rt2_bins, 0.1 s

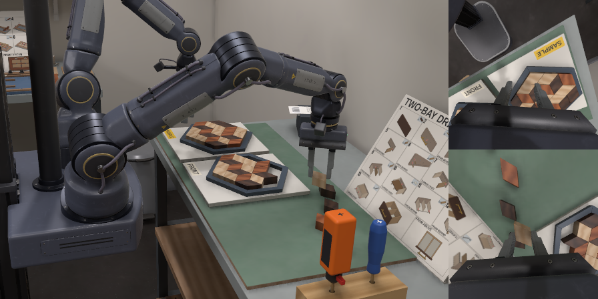R 607 -157 90, 0 -1 -100, -87 49 0, 33. L 383 267 114, -1 0 -100, 56 83 0, 46. Base. Camera -65 -1374 707, 30 87 -38, 95 -32 3

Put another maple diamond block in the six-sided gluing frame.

0 119 145 128 129 128 127 190 128 128 128 128 128 128 148 128 128 128
